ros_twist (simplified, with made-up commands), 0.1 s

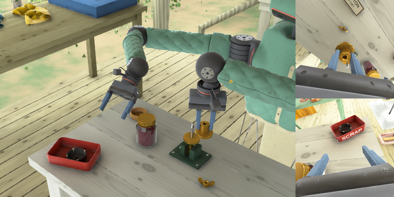R 844 -315 106, 80 17 -58, 22 -98 0, 96. L 775 73 212, 0 0 -100, 63 -78 0, 30. Camera 1557 631 902, -58 -61 -53, -72 69 0

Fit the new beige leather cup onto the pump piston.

right_twist: {linear: {x: -0.230, y: -0.033, z: -0.011}, angular: {x: -0.01, y: -0.01, z: -0.05}}
right_gripper: {position: 0.096}
left_twist: {linear: {x: 0.001, y: 0.002, z: -0.003}, angular: {x: 0.00, y: 0.00, z: 0.00}}
left_gripper: {position: 0.000}
